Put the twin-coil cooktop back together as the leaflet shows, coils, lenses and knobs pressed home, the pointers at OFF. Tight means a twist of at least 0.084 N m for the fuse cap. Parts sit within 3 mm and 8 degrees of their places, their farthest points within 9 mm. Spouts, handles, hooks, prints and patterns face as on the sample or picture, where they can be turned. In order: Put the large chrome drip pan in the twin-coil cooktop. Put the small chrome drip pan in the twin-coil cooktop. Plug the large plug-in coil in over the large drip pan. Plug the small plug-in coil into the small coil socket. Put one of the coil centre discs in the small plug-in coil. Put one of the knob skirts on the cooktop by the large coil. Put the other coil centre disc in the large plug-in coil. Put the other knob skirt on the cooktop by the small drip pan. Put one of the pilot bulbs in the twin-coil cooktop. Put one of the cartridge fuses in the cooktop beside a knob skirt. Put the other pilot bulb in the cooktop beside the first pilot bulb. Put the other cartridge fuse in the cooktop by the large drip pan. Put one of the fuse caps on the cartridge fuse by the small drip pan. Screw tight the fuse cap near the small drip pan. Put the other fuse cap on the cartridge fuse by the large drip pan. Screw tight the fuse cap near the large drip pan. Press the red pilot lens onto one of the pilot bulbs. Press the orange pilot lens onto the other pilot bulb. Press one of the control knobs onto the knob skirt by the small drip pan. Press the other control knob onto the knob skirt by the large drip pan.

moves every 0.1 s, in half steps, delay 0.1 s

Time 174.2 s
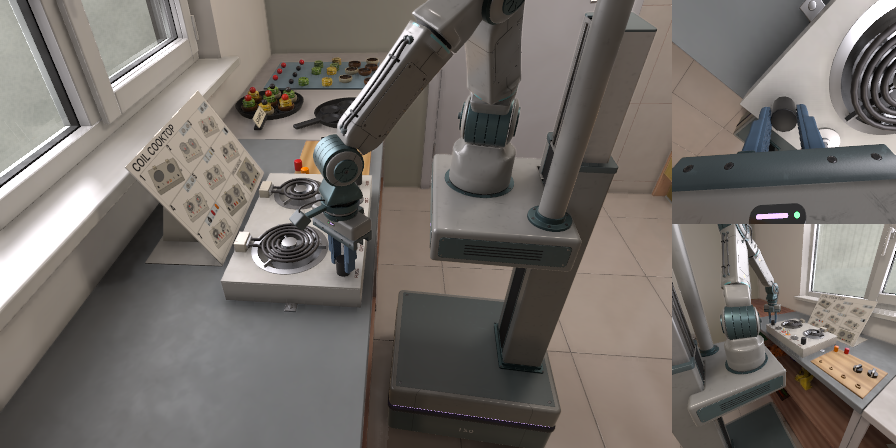C536 R501646414500600500432500573027e560527440

R500500500500502500512
hold
hold
hold
hold
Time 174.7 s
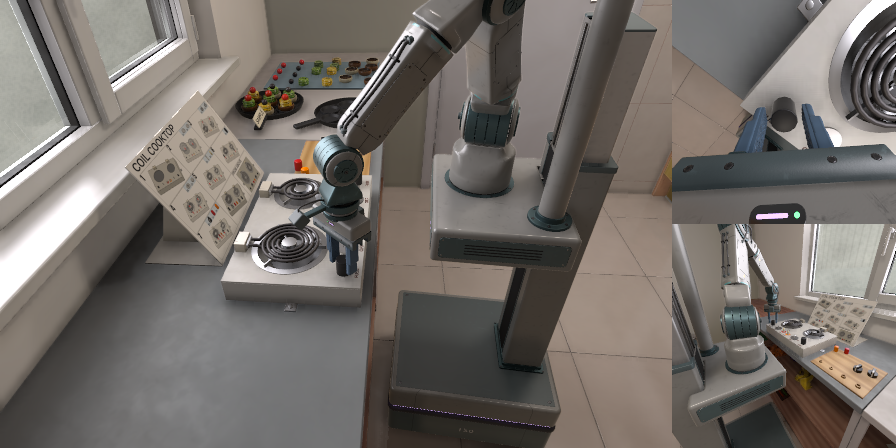C536 R501646414500600500433500574039e560527440

hold
R499478504500498500500
R497458514500492500497
R488454549500474500500
R477466585500456500500
R470478608500444500500
